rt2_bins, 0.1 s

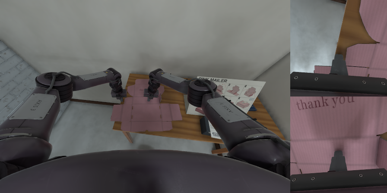R 576 -30 15, 0 15 -99, 1 -99 -15, 0. L 570 200 20, 0 0 -100, 1 -100 0, 0. Base. Head 0 55. Camera 126 1 711, 57 0 -82, 0 -100 0

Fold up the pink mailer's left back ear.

0 128 128 128 128 128 128 254 128 126 126 128 128 128 254 128 128 128 128 128
